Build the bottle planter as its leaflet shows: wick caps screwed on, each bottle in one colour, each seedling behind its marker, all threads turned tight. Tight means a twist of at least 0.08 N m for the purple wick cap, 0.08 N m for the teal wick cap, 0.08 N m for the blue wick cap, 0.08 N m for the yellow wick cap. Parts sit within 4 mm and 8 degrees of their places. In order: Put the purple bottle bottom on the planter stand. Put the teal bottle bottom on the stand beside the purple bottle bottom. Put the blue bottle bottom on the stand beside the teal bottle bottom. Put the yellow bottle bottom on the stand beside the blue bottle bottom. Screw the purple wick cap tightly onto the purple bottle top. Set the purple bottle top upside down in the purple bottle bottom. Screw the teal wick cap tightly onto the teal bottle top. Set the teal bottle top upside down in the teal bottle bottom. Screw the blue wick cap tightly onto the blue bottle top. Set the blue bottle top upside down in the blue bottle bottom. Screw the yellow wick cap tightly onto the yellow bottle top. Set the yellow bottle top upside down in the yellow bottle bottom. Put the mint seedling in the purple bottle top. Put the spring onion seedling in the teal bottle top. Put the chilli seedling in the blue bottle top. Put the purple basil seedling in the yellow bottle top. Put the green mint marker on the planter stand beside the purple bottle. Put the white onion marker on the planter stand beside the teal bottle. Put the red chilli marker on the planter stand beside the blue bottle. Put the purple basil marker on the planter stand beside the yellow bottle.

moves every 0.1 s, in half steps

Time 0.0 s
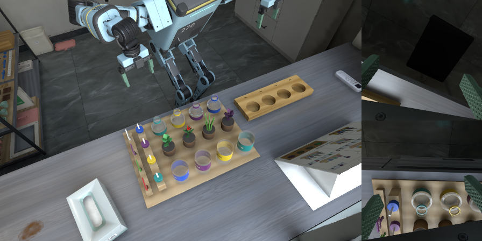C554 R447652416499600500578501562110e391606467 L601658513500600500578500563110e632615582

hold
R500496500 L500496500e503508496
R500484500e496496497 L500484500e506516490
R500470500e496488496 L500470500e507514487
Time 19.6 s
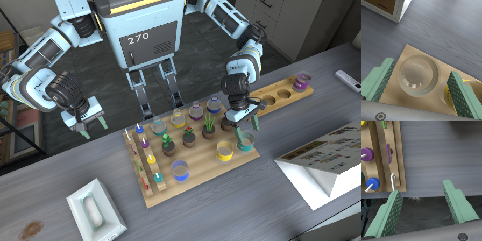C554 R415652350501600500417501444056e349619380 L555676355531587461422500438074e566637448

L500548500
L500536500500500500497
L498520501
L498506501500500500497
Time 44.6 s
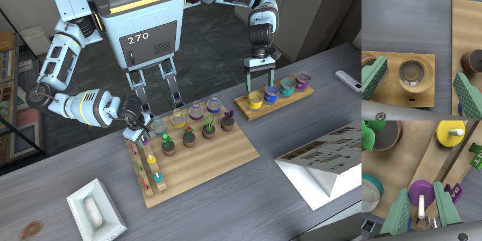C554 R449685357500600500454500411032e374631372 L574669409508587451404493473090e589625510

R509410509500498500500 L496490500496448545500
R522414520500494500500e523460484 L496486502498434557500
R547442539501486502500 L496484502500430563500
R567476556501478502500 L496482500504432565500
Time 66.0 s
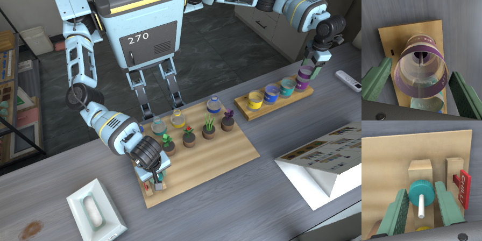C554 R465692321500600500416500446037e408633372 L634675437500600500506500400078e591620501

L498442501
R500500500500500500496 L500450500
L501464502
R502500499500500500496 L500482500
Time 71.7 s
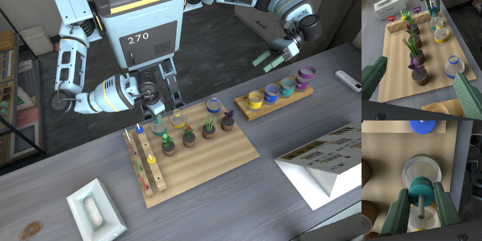C554 R461685384499600499448500585032e387644376 L567642411419547465487544589090e591622504

R498506501500606500500
R498506501503608501500
R498506501503606501500
R498506501500604500500
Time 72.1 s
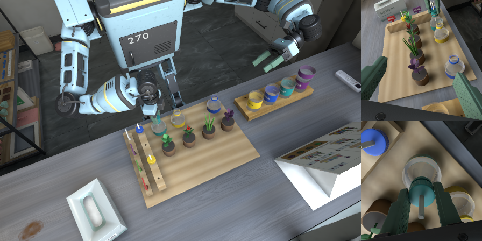C554 R461686384499600500526501597032e388650379 L567642411419547465487544589090e591622504

R498506501500602500500e501516511
R499506503503602501500e500506504
R499506503503602501500e500506504
R499506503502602499500e499504503
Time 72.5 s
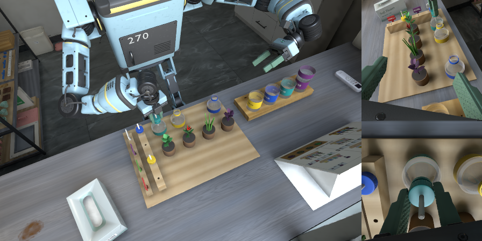C554 R461686384499600500586501552032e389652381 L567642411419547465487544589090e591622504

R499508503502602499500e497506504
R499508503502600499500e499504503
R499508503502600499500e501508506
R501508502502602499500e499504503
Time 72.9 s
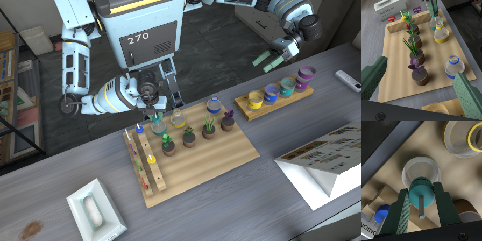C554 R461686384499600500598501478032e388653381 L567642411419547465487544589090e591622504

R501508502502602499500e502510508
R501508502502590499500e501508506
R501508502500574500500e496488493
R501508502500550500500e494480488
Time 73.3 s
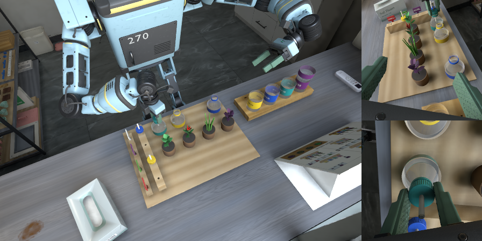C554 R461686384499600500562500422032e388652381 L567642411419547465487544589090e591622504

Re496490493
hold
hold
hold
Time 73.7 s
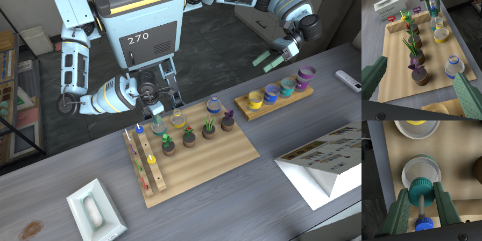C554 R461686384499600500555500416032e388651380 L567642411419547465487544589090e591622504

R501492502e500484491
R501472502e501464479
R500444500e504442469
R500426500e505426462
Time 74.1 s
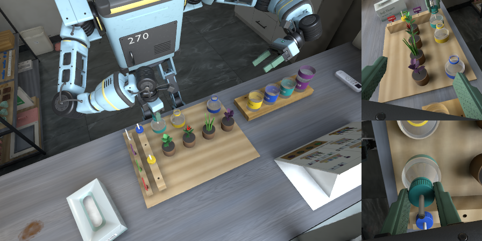C554 R461682384499600500555500417032e388644375 L567642411419547465487544589090e591622504

R504414498504500496500e501412462
R509412500507496487500e492420471
R519424497510478475500e476454488
R529446496511456461500
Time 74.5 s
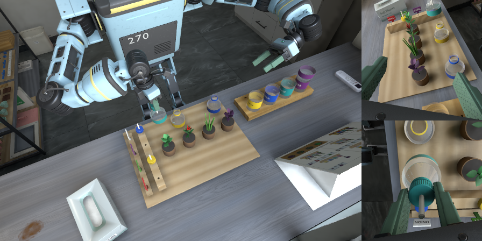C554 R463661384510599504561497421032e386628370 L567642411419547465487544589090e591622504

R535462494507434452500
R534474492496420448500
R532478493487418444500e462534517
R531478495482424442500
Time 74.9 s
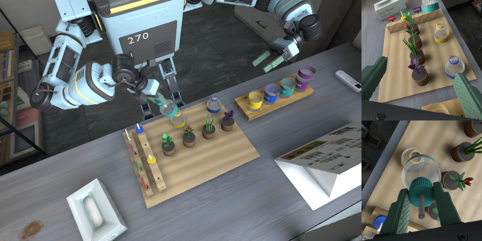C554 R471654383541589518588467465032e377633372 L567642411419547465487544589090e591622504

R529478494475428441500
R528476493469432439500
R529478494467438438500 L494500496499500503500
R528476493461444437500 L478498491498500505500
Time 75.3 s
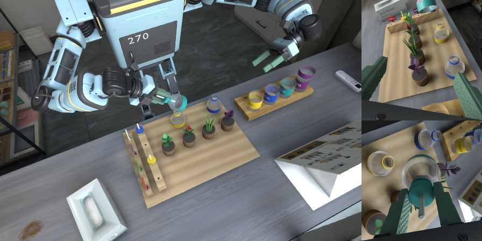C554 R477650382563573528573432513032e372640377 L567642411419547465487544589090e591622504

R528476493456448435500 L462496483496500509500
R527476491453454434500 L443494475494500514500e497510490
R525476492450460433500e516564537 L426492470492500520500e495516487
R525474492447466431500e544594556 L418490466490500521500e493526481
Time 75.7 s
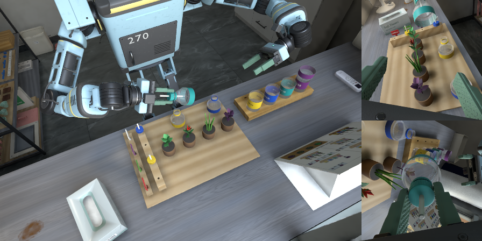C554 R483644380583544536514423563032e372651383 L554640405415536463482547587090e590625502

R525474492446472429500e564602568 L417492464491500522500e490532476
R522474491442478431500e567582565 L414488463489500523500
R521478492438484431500e562562556 L412490464489500523500
R517480494439490437500e549544544 L414490463489500523500
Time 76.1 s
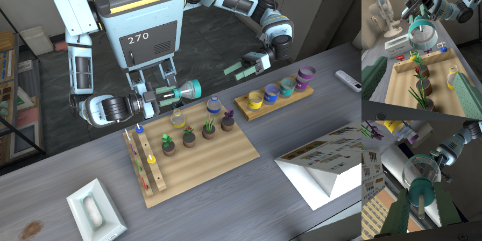C554 R489638378591513540467463587032e386669397 L535638397410518461474549583090e588633495

R513484495448496450500 L414490463491500522500
R507490496462498465500 L420490467492500520500
R504496498480500483500 L443494475492498515500e474544471
L464496487496498509500e478538482
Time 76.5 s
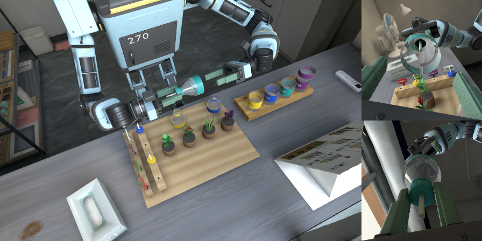C554 R490636377592500540460500592032e392673401 L518636390408502460466550580090e582643487

L486498494498500505500e487520493
L497500499e496504497
L500502500500500500500
hold
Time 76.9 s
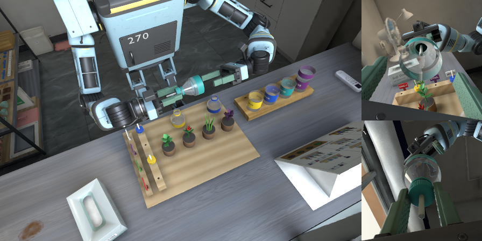C554 R491636377592500540460500592032e392673401 L516636389408499460465550579090e581646486

hold
L487500493501500497497
L473500487502500495500
L462500483502500495497
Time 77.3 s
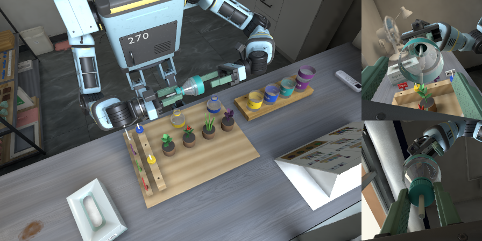C554 R491636377592500540460500592032e392673401 L513636388408502460466550580087e580645484

L461500481503500496497
L465500484
L472502489500500500497
L486502494
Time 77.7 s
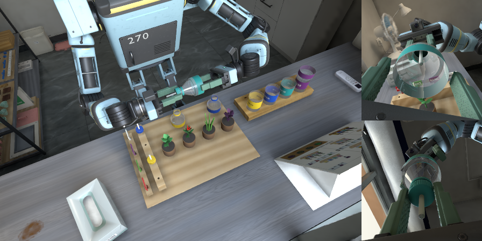C554 R491636377592500540460500592032e392673401 L506636384408503460467550580081e578646479

L496500497500500500497
hold
L500500500500500500497
hold
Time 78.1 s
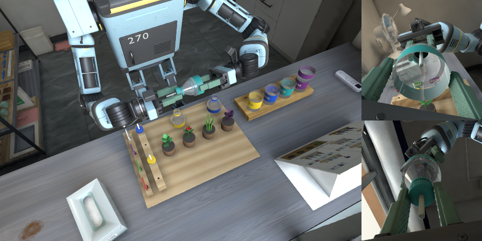C554 R491636377592500540460500592032e392673401 L505636384408503460467550580075e578646478

L497498499500500500497
L495498498
L496498497500500500497
hold
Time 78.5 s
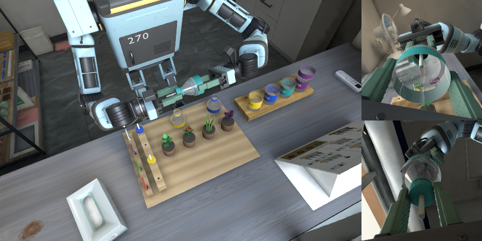C554 R491636377592500540460500592032e392673401 L504636383408503460467550580069e578646478

L500500500500500500497
hold
L500500500500500500497
hold
L500500500500500500497
hold
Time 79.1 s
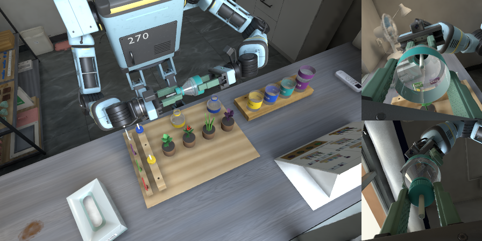C554 R491636377592500540460500592032e392673401 L504636383408503460467550580065e578646478

R500500500504500503500 L500500500496500497497
R500500500523500511500 L500500500474500489500
R500500500549500522500 L500500500451502478497
R500500500572498531500 L500500500430502468500
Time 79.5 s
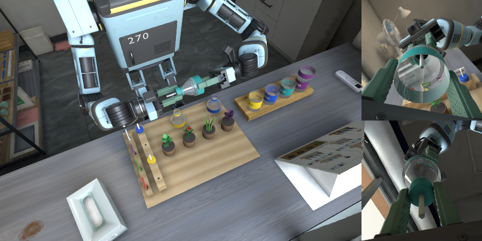C554 R491636377592500540461486591032e391673401 L504636383409504460470562573064e577648478

R500500500584498538500 L500500500414502463497e482526500
R500500500590498540500 L500500500410502460500
R498500501592498541500 L500500500408504459500
R498500501591498541500 L500502500409504459497
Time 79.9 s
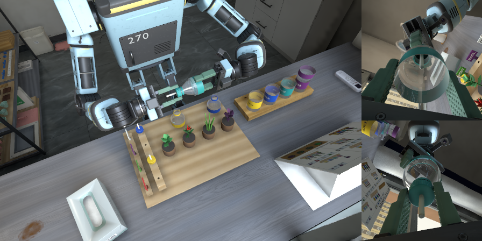C554 R491636377592500540476419553032e388671399 L504636383408503460499599510063e572654477

R500500500590498540500 L500502500409502459500e481524498
R500500500582498537500 L500502500413502461500
R500498500573498533500 L500502500416502462500
R499498498553500525500 L500500500426502464500
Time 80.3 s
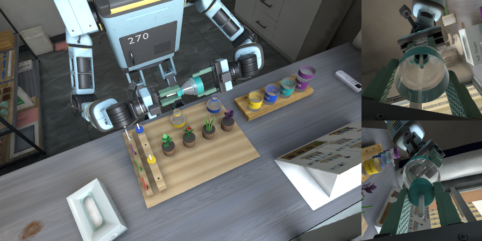C554 R491636377591500541502400494032e385669396 L504636384408503460526581447062e567660477

R497500499536500518500 L500502500432502467500
R498500501518500509500 L500500500438502471500e488508499
L502500499444500474500
L502500499447500475500
